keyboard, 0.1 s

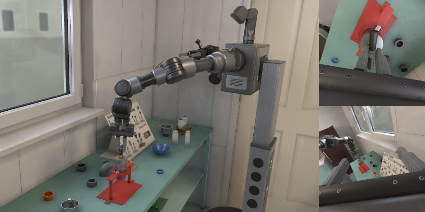R 189 170 2012, -77 7 -64, -63 9 77, 110. L -150 559 1308, 0 100 0, -100 -1 7, 17. Camera 779, 1 25 97, 100 -5 0

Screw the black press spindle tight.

L> e12 x16
